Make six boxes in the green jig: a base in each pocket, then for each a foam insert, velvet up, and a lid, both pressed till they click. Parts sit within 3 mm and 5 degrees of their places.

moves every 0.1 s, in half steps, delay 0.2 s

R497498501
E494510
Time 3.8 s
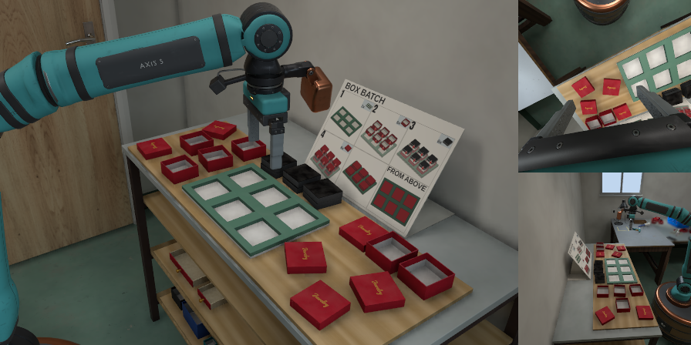C531 R506622464500600500465500594110

E478535
E458567
E444590
E442593
E455572
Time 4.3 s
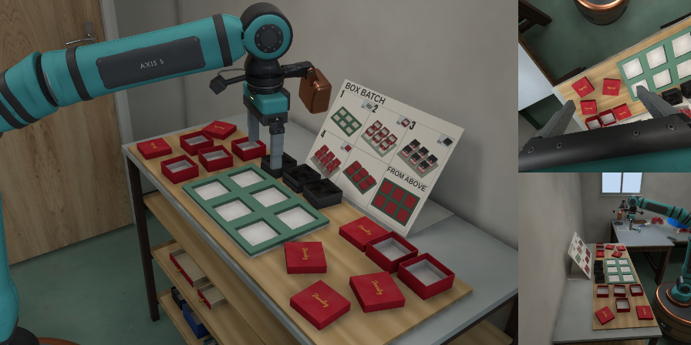C531 R506622464500600500465500594110

hold
hold
hold
hold
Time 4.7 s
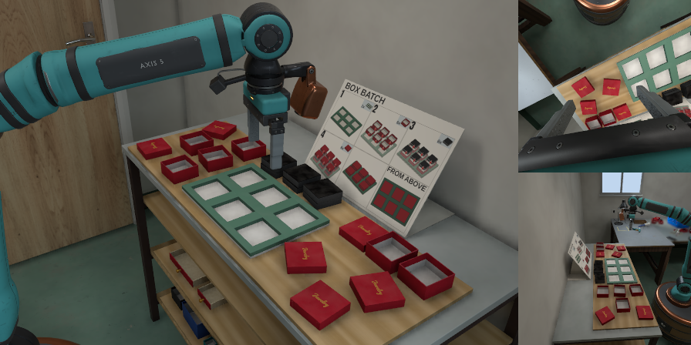C531 R506622464500600500465500594110

hold
hold
R501500498500502500483
R522512498500510500500
R546528496500522500500
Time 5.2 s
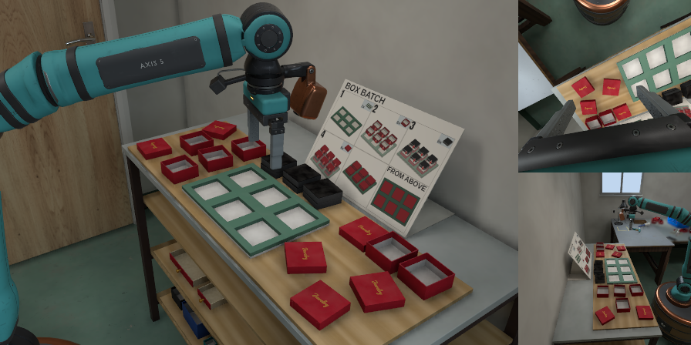C531 R506622464500600500465500594110

R576548496500534500500
R594560495500544500500
R603566495500548500500
R606568493500550500500
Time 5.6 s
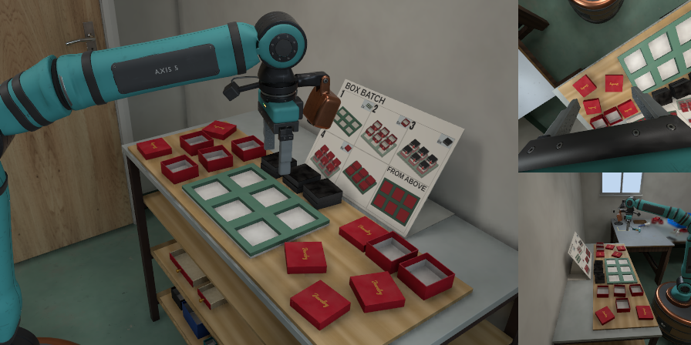C531 R514626464500600500476500597093

R606568494500550498500
R607570493500550498500
R606570493498548498500
R608570494498548500500
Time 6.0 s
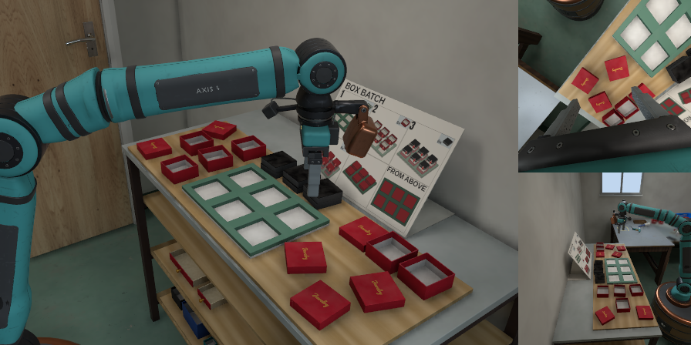C531 R531638463500600500504500600093

R606570495500548500500
R607570495500550498500
R607570494499550498500
R605570496499550498500
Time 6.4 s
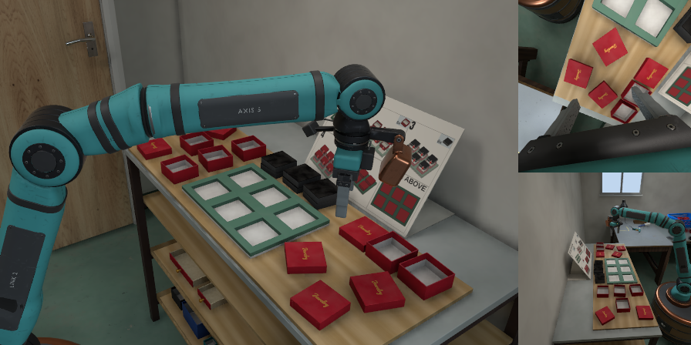C531 R549649462499600500531500595093

R605572495500550500500
R605572494500550500500
R604572493499550498500
R605572495499550498500
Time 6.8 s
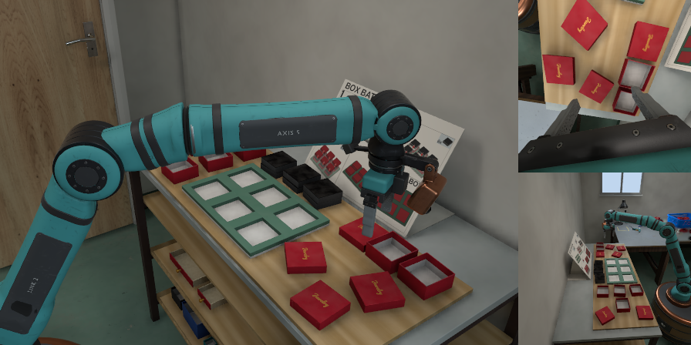C531 R566661461500600500556500583093

R603574494499548498500
R599574496500548500500
R583570497500542500500
R562558498501534498500
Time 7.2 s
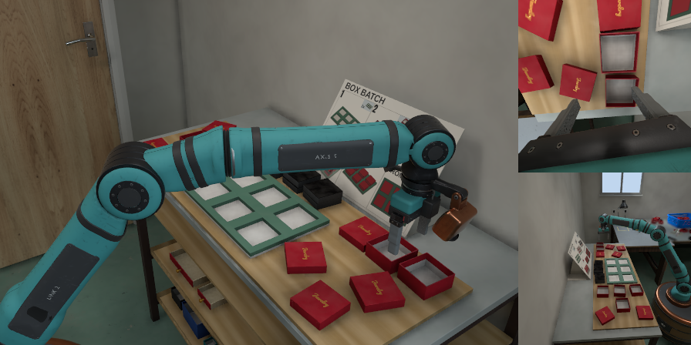C531 R583673460500600500577500564093

R534542499
R514526499499510497500
R502514501
R499506502
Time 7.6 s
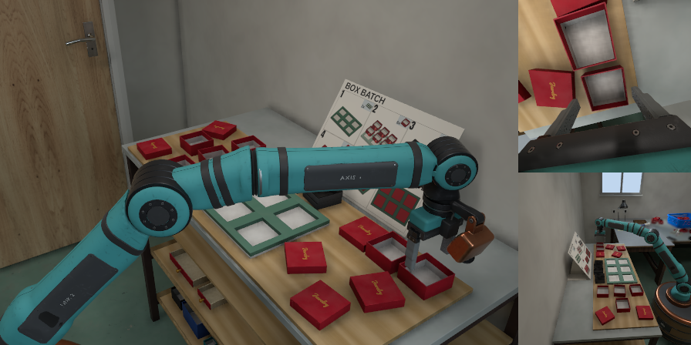C531 R593683459500600500587500549093

R499500502500500500500
hold
hold
hold
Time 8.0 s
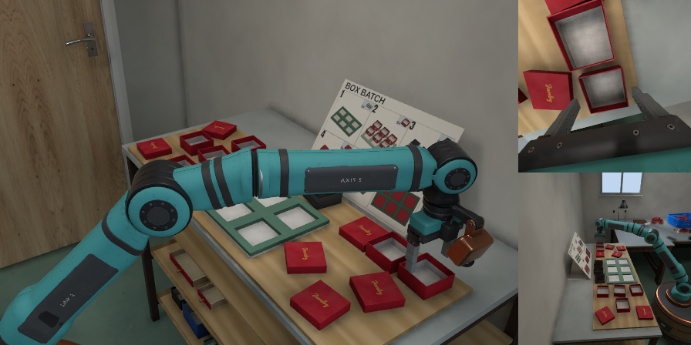C531 R594685459500600500587500549093

hold
hold
R495494502
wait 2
R496494503
hold
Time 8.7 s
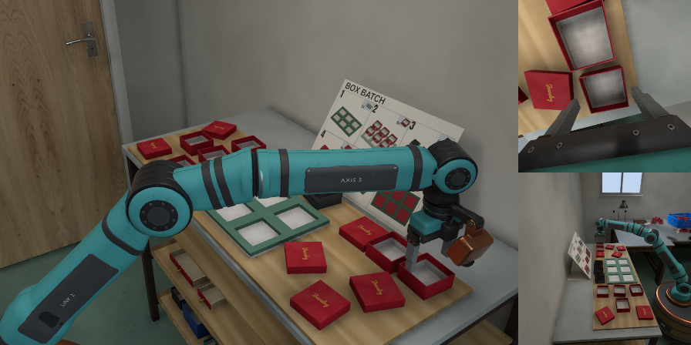C531 R593684459500600500587500549093

hold
R499504502
R499514502
R499532502
R499544502
R497544501
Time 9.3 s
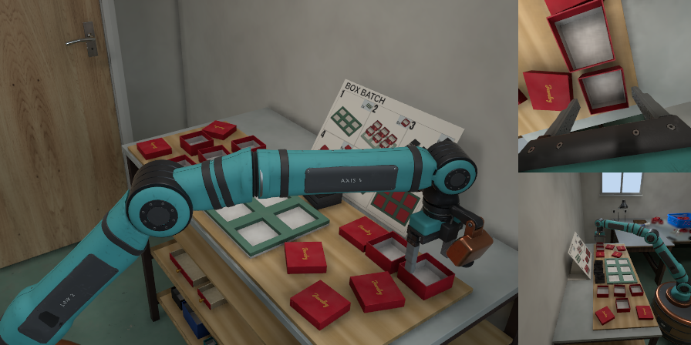C531 R594686459500600500587500549093

R497534501
R497518501
hold
hold
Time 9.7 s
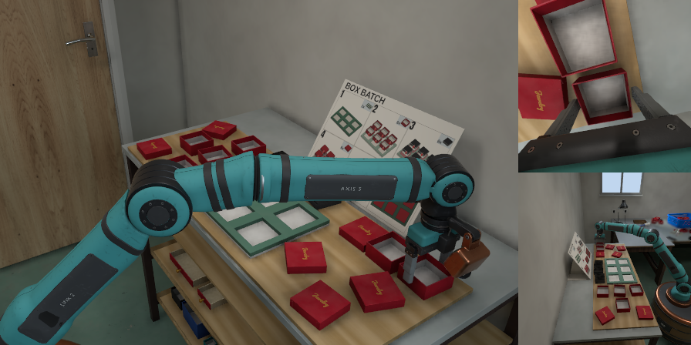C531 R594693459500600500587500549093

hold
hold
R497496501500500500487
hold
hold
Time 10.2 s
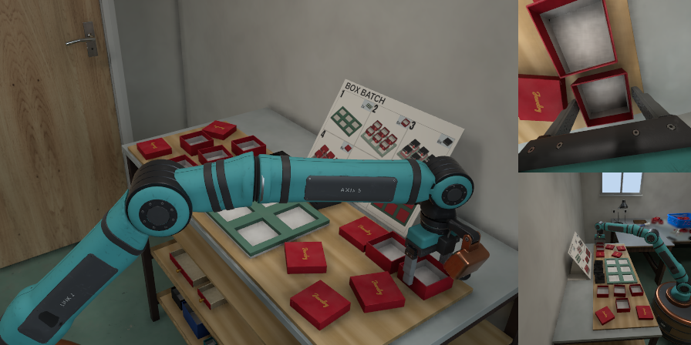C531 R594693459500600500587500549092

hold
R497480501
R497452501
R489422508
R476404519
